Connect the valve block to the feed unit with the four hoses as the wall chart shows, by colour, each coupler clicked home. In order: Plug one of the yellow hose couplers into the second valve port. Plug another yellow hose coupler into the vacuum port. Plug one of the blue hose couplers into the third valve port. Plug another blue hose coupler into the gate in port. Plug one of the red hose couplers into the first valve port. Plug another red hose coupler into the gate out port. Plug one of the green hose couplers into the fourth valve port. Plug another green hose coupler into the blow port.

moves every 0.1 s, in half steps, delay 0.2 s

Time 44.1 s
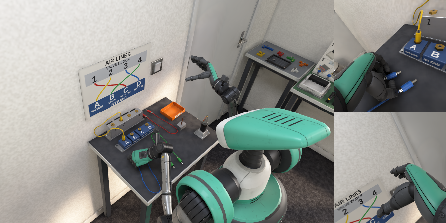C543 R542658491406519529519457588096t515488623i521606624m504606625r487607622l472604602e618738462 L491771442491593537597500524013t517474606i518436608m506457574r490460566l478461559e530759351

Lt500496500i500505500
Lt500496500i500505500
Lt500496500i500505500
Lt500500499i500501499
Lt501491496i502509495m500500499r500500499l501500499
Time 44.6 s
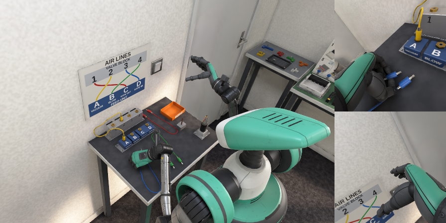C543 R542658491406519529519457588096t515488623i521606624m504606625r487607622l472604602e619738462 L491772442491593537597500524005t517470607i518442608m506457574r490460566l478461559e529759351

Lt502482490i504517489m500500497r500500497l501500497
Lt503476486i505521485
Lm500500497r500500497l501500497
Lm500500497r500500497l500500498
Li505521485m500500497l500500498
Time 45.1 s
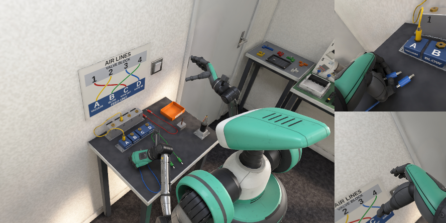C543 R542658491406519529519457588096t515488623i521606624m504606625r487607622l472604602e618738462 L491772442491593537597500524001t518467606i519445607m507457571r490460563l479461557e529759351

Lt503478486m500500497r500500497l500500498
hold
Lt503478486i505522484m500500497r500499497l500499498
hold
hold
